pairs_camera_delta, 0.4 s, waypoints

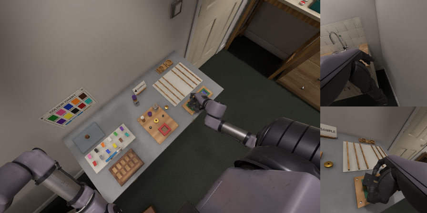R 205 -19 901, -23 35 91, -9 -94 33, 18, tips 15 23 109, 23 67 110, 5 45 63, -12 42 56, -28 40 51. L -526 281 483, -38 16 91, 61 -70 37, 96, tips 15 12 123, 26 -105 124, 5 -106 125, -16 -106 122, -40 -102 103. Base. Camera 887, 0 -36 -93

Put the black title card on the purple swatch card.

R: position x=+14 y=-11 z=+11 rotation rx=-1.7 ry=-8.3 rz=-26.6 grip=-15 thumb thumb_x=+1 thumb_y=+11 thumb_z=-4 index index_x=-1 index_y=-11 index_z=-5 middle middle_x=+0 middle_y=+0 middle_z=+0 ring ring_x=+0 ring_y=+0 ring_z=+0 little little_x=+0 little_y=+0 little_z=+0 | L: position x=+0 y=+0 z=+0 rotation rx=+0.0 ry=-0.1 rz=+0.0 | base forward=+0 left=+0 turn_left=+0.0
